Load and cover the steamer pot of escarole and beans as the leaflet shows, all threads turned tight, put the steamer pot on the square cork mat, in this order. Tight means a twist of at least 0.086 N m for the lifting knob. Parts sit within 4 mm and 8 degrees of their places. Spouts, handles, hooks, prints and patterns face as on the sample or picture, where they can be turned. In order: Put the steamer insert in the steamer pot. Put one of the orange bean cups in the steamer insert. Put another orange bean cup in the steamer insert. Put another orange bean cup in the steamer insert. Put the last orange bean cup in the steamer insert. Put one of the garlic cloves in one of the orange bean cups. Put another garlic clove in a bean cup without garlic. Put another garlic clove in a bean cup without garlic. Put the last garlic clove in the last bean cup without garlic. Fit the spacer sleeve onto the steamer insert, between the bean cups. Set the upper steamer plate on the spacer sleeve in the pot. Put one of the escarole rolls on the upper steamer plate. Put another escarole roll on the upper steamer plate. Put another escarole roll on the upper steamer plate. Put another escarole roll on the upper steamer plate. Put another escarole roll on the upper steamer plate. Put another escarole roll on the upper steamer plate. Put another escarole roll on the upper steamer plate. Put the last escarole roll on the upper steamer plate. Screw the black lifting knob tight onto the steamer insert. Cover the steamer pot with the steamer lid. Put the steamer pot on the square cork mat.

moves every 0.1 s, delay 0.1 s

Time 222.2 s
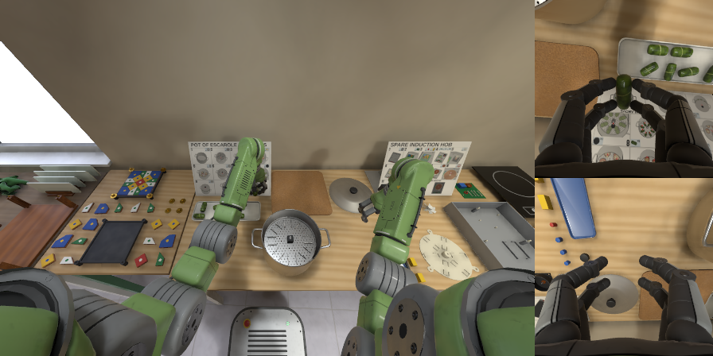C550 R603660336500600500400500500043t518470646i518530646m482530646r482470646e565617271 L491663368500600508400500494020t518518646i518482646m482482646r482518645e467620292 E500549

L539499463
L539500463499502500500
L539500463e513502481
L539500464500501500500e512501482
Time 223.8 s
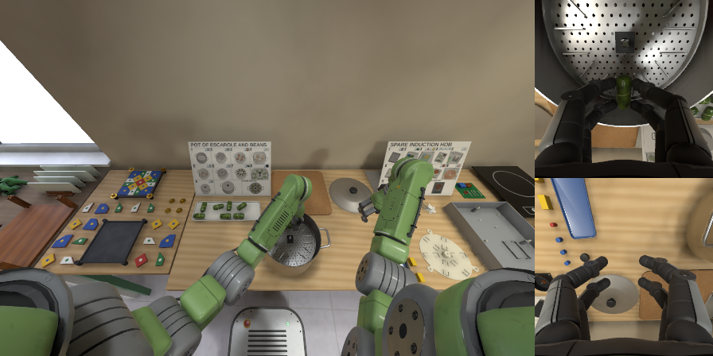C550 R603660336500600500400500500043t518470646i518530646m482530646r482470646e565617271 L523677340500600507400500499020t518518646i518482646m482483645r482518645e476630276 E500549

L498505503501498500500
L498506502
L499507501
L499507499
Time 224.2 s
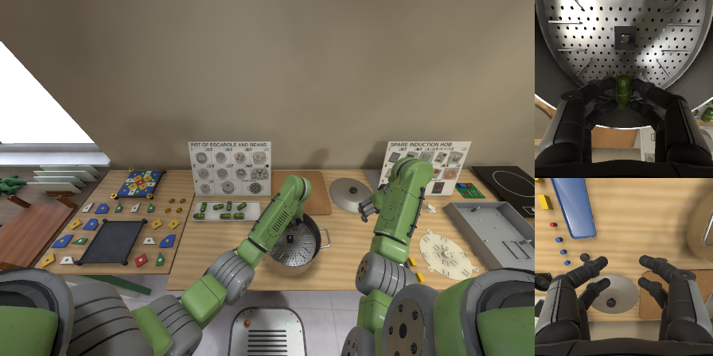C550 R603660336500600500400500500043t518470646i518530646m482530646r482470646e565617271 L522680341500600507400500497020t518518646i518482646m482483645r482518645e476631276 E500549

L499506499t500498499i500504499m500502500
L499504499500499500500t500499500i500501500m500501500r500499500
L499500499t500501500i500499500m500499500r500501500
Lt500501500i500499500m500499500r500502500
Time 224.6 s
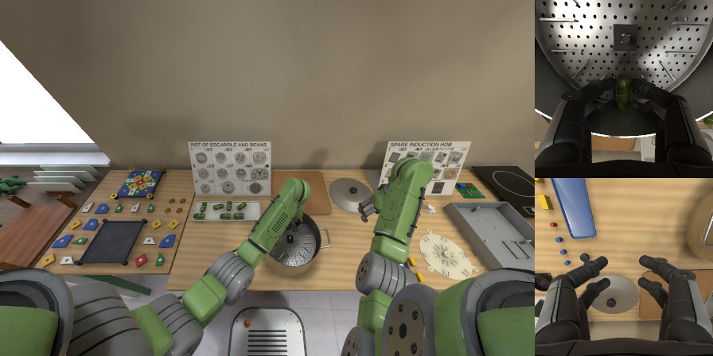C550 R602660336500600500400500500043t518470646i518530646m482530646r482470646e565617271 L522682341500600507400500496021t518518646i518481646m482482646r482518645e476631276 E500549

Lt500502500i500498500m500498500r500502500
Lm500498500r500502500
Lr500501500
Lt500502500i500499500
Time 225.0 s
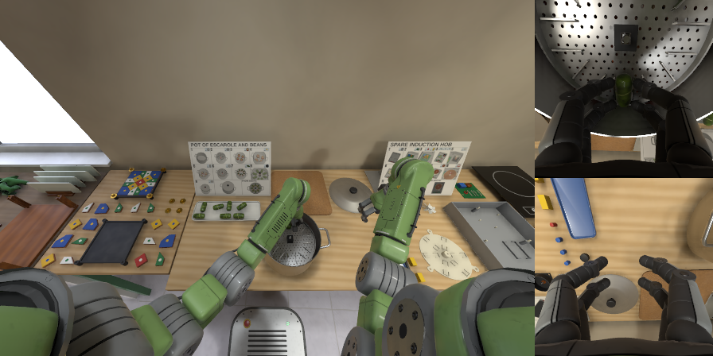C550 R603660336500600500400500500043t518470646i518530646m482530646r482470646e565617271 L522682341500600507400500496025t518520646i518479646m482480646r482520646e476631276 E500549

Li500499500m500498500r500501500
L499495499i500499500m500498501r500502501
L499490499i500499500
L499487499
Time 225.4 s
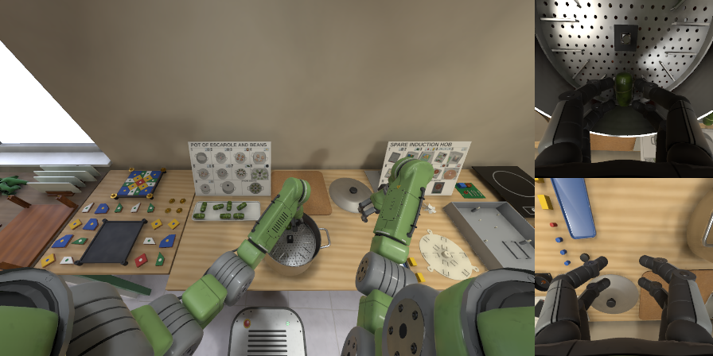C550 R602660336500600500400500500043t518470646i518530646m482530646r482470646e565617271 L522680341500600507400500496027t518522646i518478646m482479646r482521646e476631276 E500549

L499487499m500499500
L499491499
hold
hold
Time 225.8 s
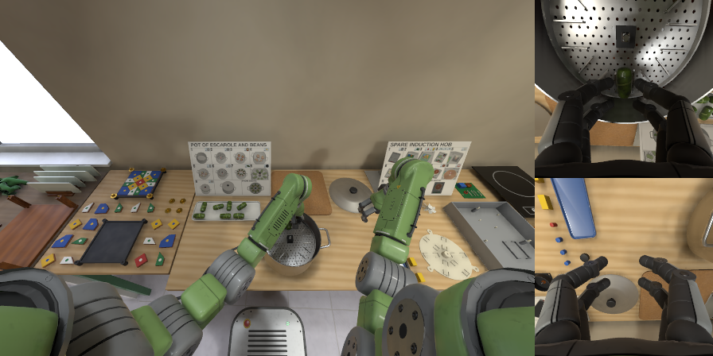C550 R603660336500600500400500500043t518470646i518530646m482530646r482470646e565617271 L522676341500600507400500496028t518522646i518478646m482478647r482522646e476629276 E500549

L499498499
L499493499
L499486498t500501500i500499500r500501500
L499479496
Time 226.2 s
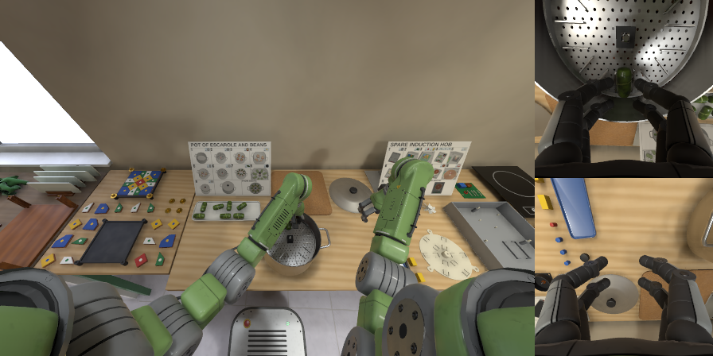C550 R602660336500600500400500500043t518470646i518530646m482530646r482470646e565617271 L522674341500600507400500496028t518522646i518478646m482477646r482522646e476628276 E500549

L498476495500501500500
L493482500500503500500
L486492507499506500500
L475497515499512500500
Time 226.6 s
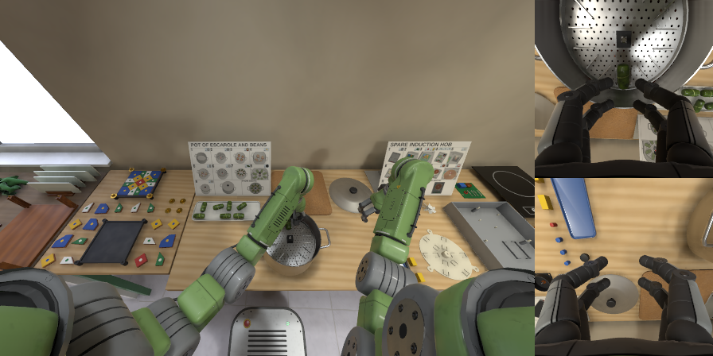C550 R602660336500600500400500500043t518470646i518530646m482530646r482470646e565617271 L521667341500600507400500499030t518523646i518477646m482477646r482523646e475625277 E500549

L466499522500517500500
L459500527500519500500
L455500529500521500500
L455499529500522500500
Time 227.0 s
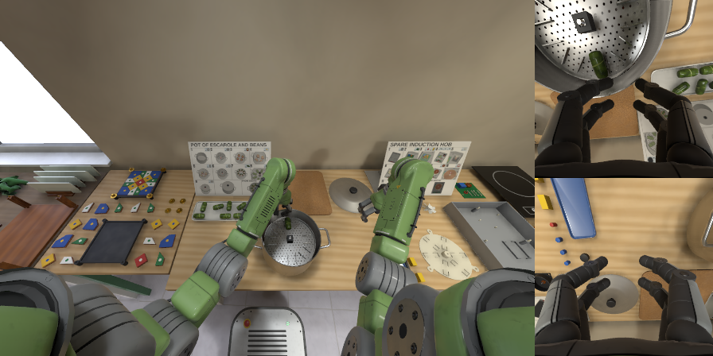C550 R602660336500600500400500500043t518470646i518530646m482530646r482470646e565617271 L506666351502600506403501525030t518523646i518477646m482477646r482523646e469624282 E500549

L456501529500522501500
L456507528501522501500
L458513527501521500500
L460522525501519500500
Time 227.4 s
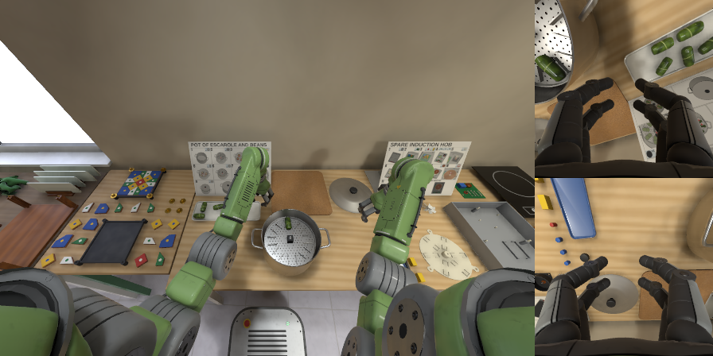C550 R603660336500600500400500500043t518470646i518530646m482530646r482470646e565617271 L487669364504600505417500555030t518523646i518477646m482477646r482523646e462621289 E500549

L464529523501517500500
L469533519501515500500
L474531515501512500500
L482523510501509500500
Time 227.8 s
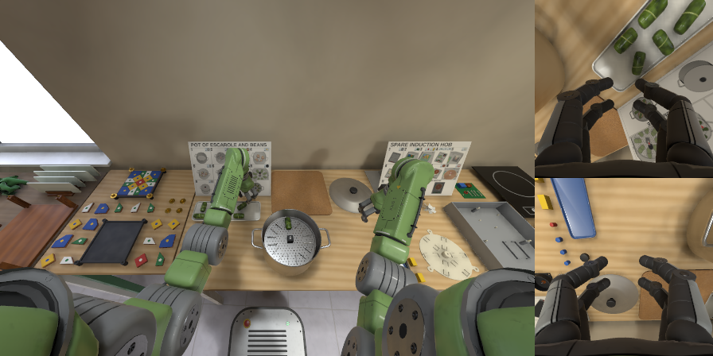C550 R603660336500600500400500500043t518470646i518530646m482530646r482470646e566617271 L471683375505600503434501575030t518523646i518477646m482477646r482523646e457622296 E500549

L490513506501505500500
L496506502501502500500
hold
L500499498501500500500
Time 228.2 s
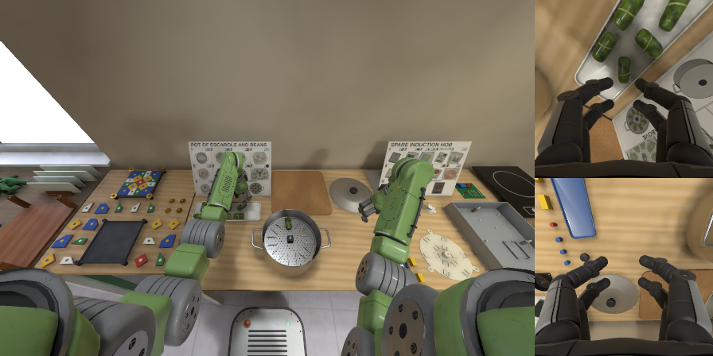C550 R603660336500600500400500500043t518470646i518530646m482530646r482470646e565617271 L468687377506600504438501579030t518523646i518477646m482477646r482523646e456622297 E500549

hold
hold
L498506498
L496513497
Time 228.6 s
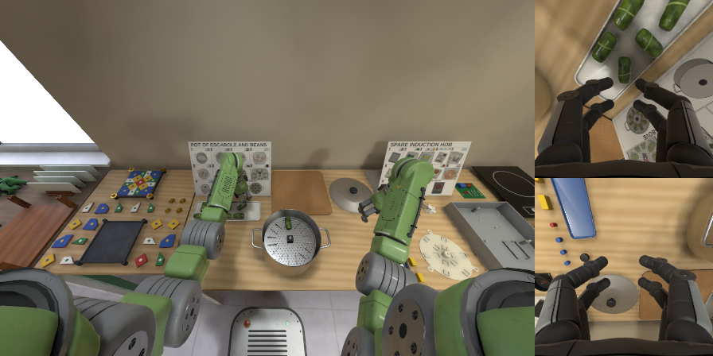C550 R603660336500600500400500500043t518470646i518530646m482530646r482470646e565617271 L468688376506600504438500579030t518523646i518477646m482477646r482523646e456623297 E500549

L494520495500499500500
L493524494500498500500
L495523495
L497519497
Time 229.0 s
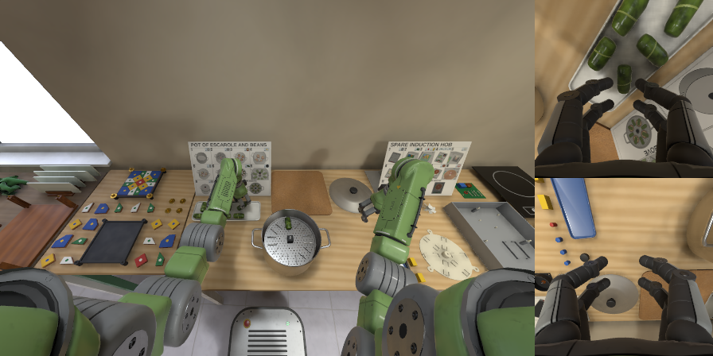C550 R603660336500600500400500500043t518470646i518530646m482530646r482470646e565617271 L466698375506600504437501577030t518523646i518477646m482477646r482523646e455626296 E500549

L499515498501500500500
L499512499
L500506499
hold
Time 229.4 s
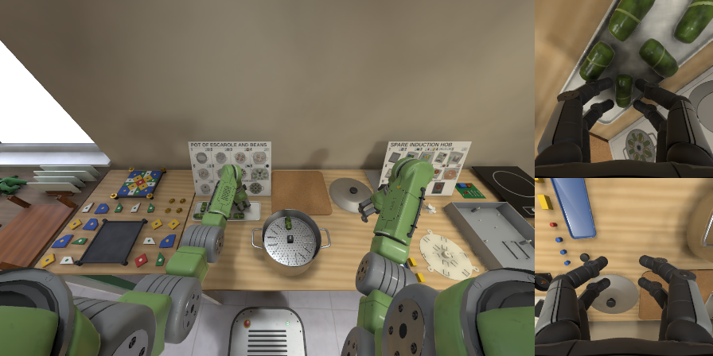C550 R603660336500600500400500500043t518470646i518530646m482530646r482470646e565617271 L466703375505600504437500577030t518523646i518477646m482477646r482523646e455627296 E500549

hold
L499499499t500498500i500503500m500503500r500498500
Lt500495500i500505500m500505500r500495500
hold
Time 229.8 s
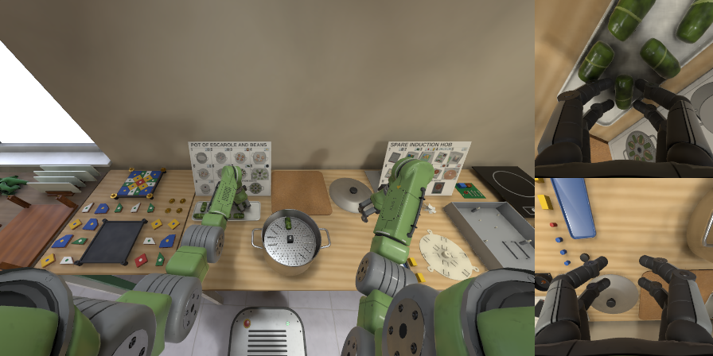C550 R603660336500600500400500500043t518470646i518530646m482530646r482470646e565617271 L466703375505600505437500577026t518521646i518479647m482479647r482521646e455627296 E500549

Lt500498500i500501500m500501500r500498500
Lt500497498i500505498m500504498r500496498
Li500507498m500506498r500495498
Lt500495499i500508498m500507498r500494498
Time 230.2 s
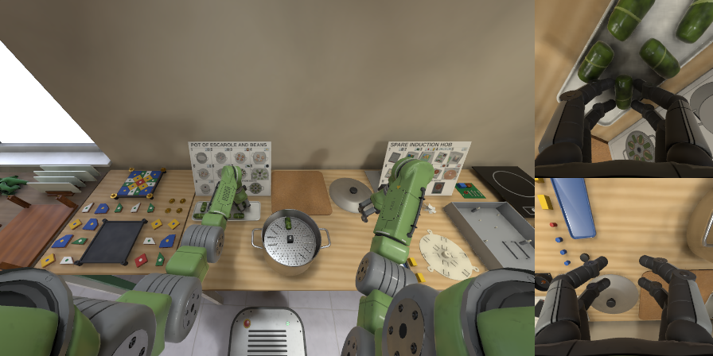C550 R603660336500600500400500500043t518470646i518530646m482530646r482470646e565617271 L466703375505600505437500577023t518520646i518480646m482481646r482518646e455627296 E500549

L500495499
L500489499t500495499
L499481499
L499475498
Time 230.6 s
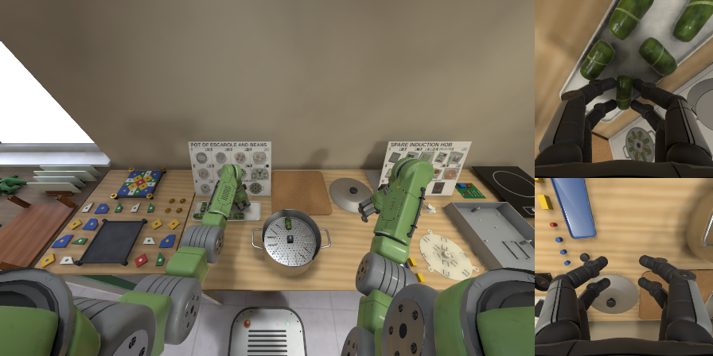C550 R603660336500600500400500500043t518470646i518530646m482530646r482470646e565617271 L466697375505600505437500577021t518519646i518482646m482483646r482518646e455626295 E500549

L499478498e500491501
L500484499
L500492499
hold
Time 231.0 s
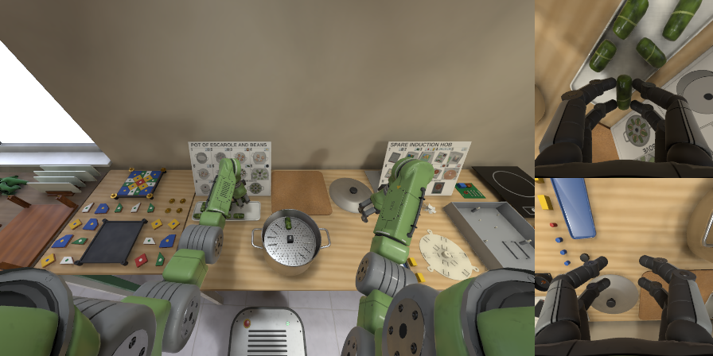C550 R603660336500600500400500500043t518470646i518530646m482530646r482470646e565617271 L466692375505600505437500577020t518518646i518482646m482483646r482517646e455624295 E500549

hold
L499493499
L500485498
L506474494500502500500
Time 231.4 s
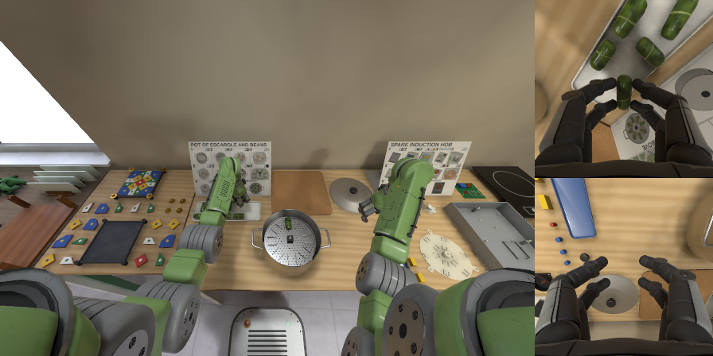C550 R603660336500600500400500500043t518470646i518530646m482530646r482470646e565617271 L466689375506600505437500578020t518518646i518482646m482483646r482517646e455623294 E500549

L513465489500504500500
L521461483500505500500
L529462478499507501500
L534466476499509501500
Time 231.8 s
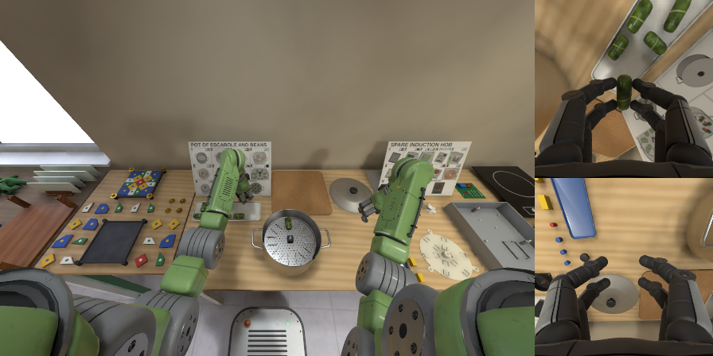C550 R603660336500600500400500500043t518470646i518530646m482530646r482470646e566617271 L475674368505600505443499582020t518518646i518482646m482483646r482517646e459621290 E500549

L536471474499510500500
L539478472499510500500
L541485471499510500500
L542492469499511500500
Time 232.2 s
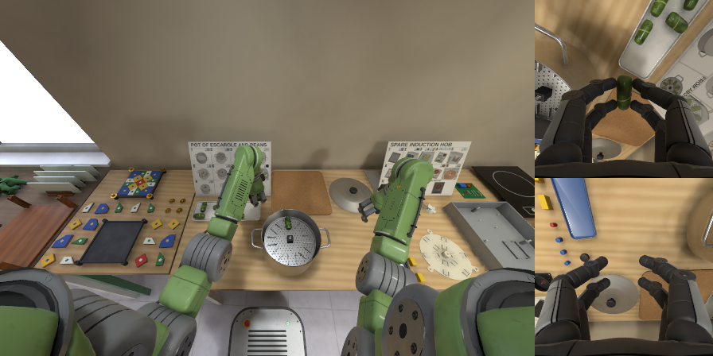C550 R603660336500600500400500500043t518470646i518530646m482530646r482470646e565617271 L492664357505600503456499590020t518518646i518482646m482483646r482517646e464619283 E500549

L543497468499512499500
L543500468499512499500
L542499469499511499500
L542499469500511500500
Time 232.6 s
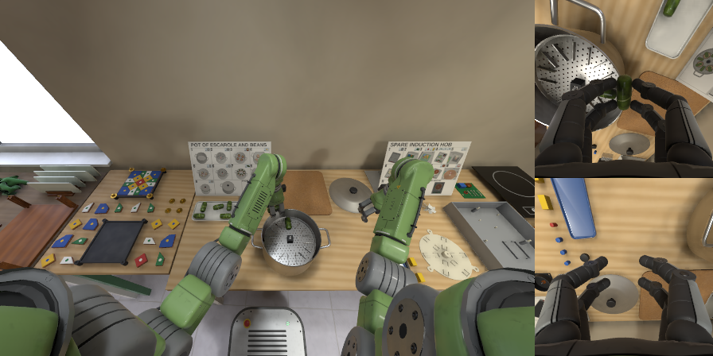C550 R603660336500600500400500500043t518470646i518530646m482530646r482470646e565617271 L511663344506600502472500596020t518518646i518482646m482483646r482517646e470620277 E500549

L542500469500511500500
L542500469499511499500
L541500470499511499500
L537504472500510499500
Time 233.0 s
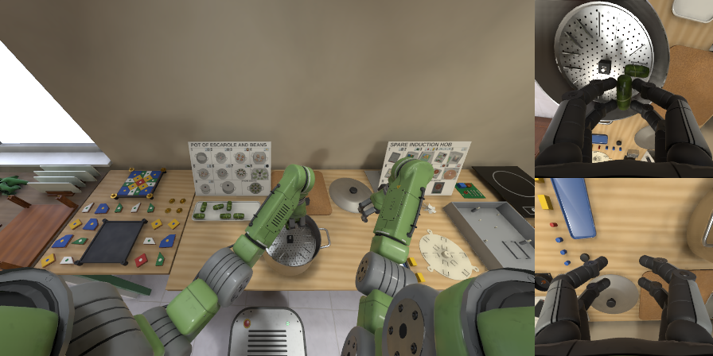C550 R603660336500600500400500500043t518470646i518530646m482530646r482470646e565617271 L530664330506600500489500599020t518518646i518482646m482483646r482517646e477620274 E500549

L531509476500508499500
L520521484500505499500
L510529491500503499500
L502526496
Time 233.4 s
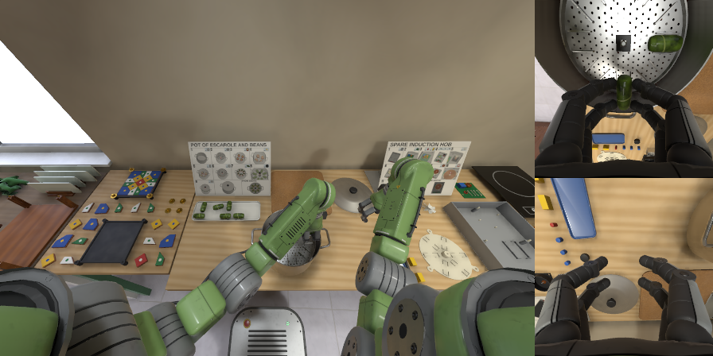C550 R602660336500600500400500500043t518470646i518530646m482530646r482470646e565617271 L540674323506600500498501600020t518518646i518482646m482483646r482517646e480624271 E500549

L499517499
L498508500
L499502499
hold
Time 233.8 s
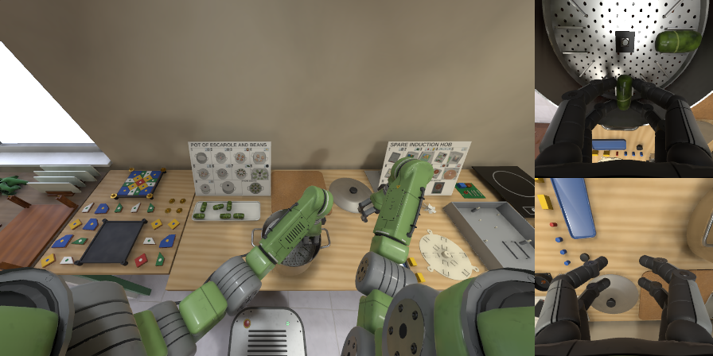C550 R602660336500600500400500500043t518470646i518530646m482530646r482470646e565617271 L540677323507600500498500600020t518518646i518482646m482483646r482517646e480626271 E500549

hold
L500502499
L502505499
L502506499500501499500
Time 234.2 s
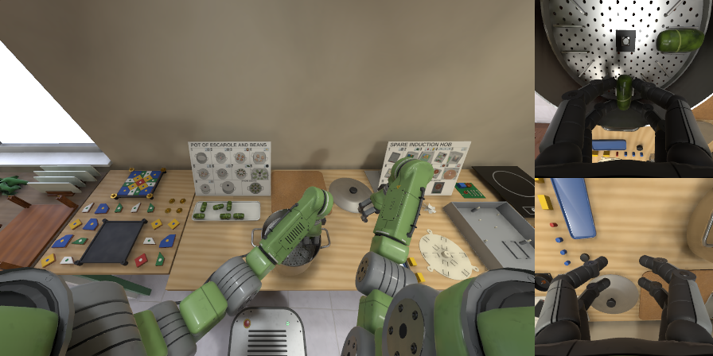C550 R602660336500600500400500500043t518470646i518530646m482530646r482470646e565617271 L541678323507600500497500600020t518518646i518482646m482483646r482517646e480626271 E500549

L501506499
L499507499
L499506499t500497499i500505498m500503499r500498499
Lt500499500i500502500m500501500r500499500
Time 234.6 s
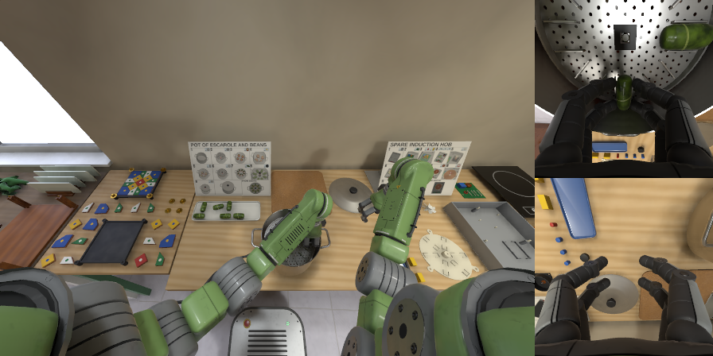C550 R602660336500600500400500500043t518470646i518530646m482530646r482470646e565617271 L541681323507600500498501600020t518518646i518482646m482483646r482517646e480627271 E500549

Lt500501500i500499500m500499500r500501500
Lt500501500i500498500m500498500r500501500
Lt500502500i500498500m500498500r500502500
Lt500502500i500498500m500498500r500502500
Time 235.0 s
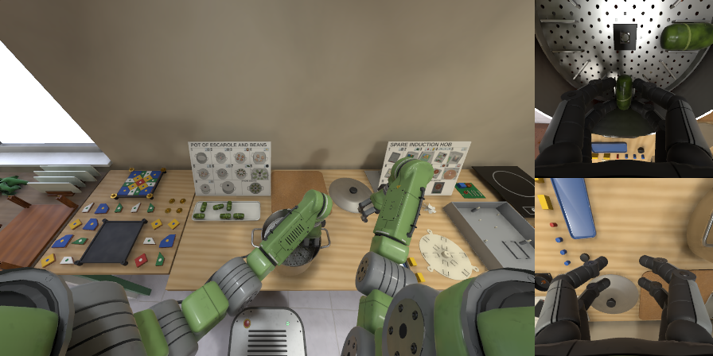C550 R602660336500600500400500500043t518470646i518530646m482530646r482470646e565617271 L541682323507600500498500600024t518520646i518480647m482481646r482519646e480627271 E500549

hold
Li500498500m500498500
Lm500498500r500501500
L499495499t500501500m500498500r500502500
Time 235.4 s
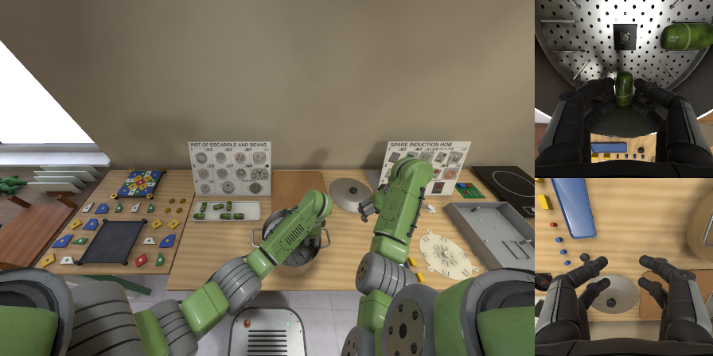C550 R602660336500600500400500500043t518470646i518530646m482530646r482470646e565617271 L541682323507600500498500600027t518522646i518479647m482480646r482521646e480627271 E500549

L499490499i500499500
L499487499
L499487498e501492501
L499491499m500499500
